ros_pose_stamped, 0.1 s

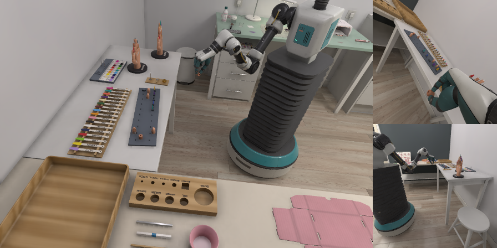R 596 -302 884, 18 -14 -97, 94 -26 21, 3, tips 15 34 124, 16 58 125, 6 45 63, -10 43 56, -22 42 51. Base. Camera 1485 430 1516, -56 -49 -66, -71 70 8
pose: {position: {x: 0.5965, y: -0.3017, z: 0.8843}, orientation: {x: 0.795, y: 0.596, z: 0.029, w: 0.108}}
gripper: {position: 0.0028}
thumb: {thumb_x: 0.0154, thumb_y: 0.0335, thumb_z: 0.1238}
index: {index_x: 0.0161, index_y: 0.0578, index_z: 0.1252}
middle: {middle_x: 0.0065, middle_y: 0.0448, middle_z: 0.0631}
ring: {ring_x: -0.0098, ring_y: 0.0429, ring_z: 0.0556}
little: {little_x: -0.0218, little_y: 0.0416, little_z: 0.0506}
base: {forward: 0.0000, left: 0.0000, turn_left: 0.000}

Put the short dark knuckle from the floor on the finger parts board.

pose: {position: {x: 0.5966, y: -0.3015, z: 0.8846}, orientation: {x: 0.795, y: 0.596, z: 0.029, w: 0.108}}
gripper: {position: 0.0000}
thumb: {thumb_x: 0.0167, thumb_y: 0.0424, thumb_z: 0.1211}
index: {index_x: 0.0176, index_y: 0.0493, index_z: 0.1225}
middle: {middle_x: 0.0065, middle_y: 0.0448, middle_z: 0.0630}
ring: {ring_x: -0.0099, ring_y: 0.0431, ring_z: 0.0554}
little: {little_x: -0.0214, little_y: 0.0416, little_z: 0.0506}
base: {forward: 0.0346, left: 0.0133, turn_left: -0.021}
